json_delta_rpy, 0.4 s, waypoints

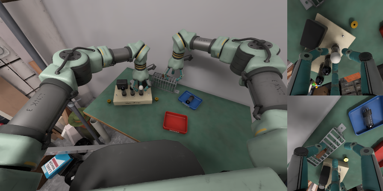R 626 -250 139, 7 -5 -100, -95 31 -8, 55, tips 0 -36 147, 31 17 147, -31 18 147. L 572 -40 114, 0 0 -100, -55 -84 0, 41, tips 0 29 147, 25 -14 147, -25 -14 147. Base. Head -6 50. Camera 95 -3 608, 64 -7 -77, -11 -99 0

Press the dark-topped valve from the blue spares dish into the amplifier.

{"right": {"position": {"x": -56.2, "y": -64.5, "z": -1.7}, "rotation": {"roll": 0.6, "pitch": 2.7, "yaw": 21.3}, "thumb": {"thumb_x": 0.0, "thumb_y": 0.2, "thumb_z": 0.0}, "index": {"index_x": 0.4, "index_y": 0.0, "index_z": -0.1}, "middle": {"middle_x": 0.1, "middle_y": -0.1, "middle_z": -0.1}}, "left": {"position": {"x": 2.2, "y": -2.0, "z": -6.1}, "rotation": {"roll": 0.1, "pitch": 0.0, "yaw": 0.0}, "grip": 0.17, "thumb": {"thumb_x": 0.0, "thumb_y": -9.2, "thumb_z": 0.0}, "index": {"index_x": -8.2, "index_y": 4.5, "index_z": 0.0}, "middle": {"middle_x": 8.3, "middle_y": 5.2, "middle_z": 0.1}}, "base": {"forward": -0.1, "left": 0.1, "turn_left": 0.0}}
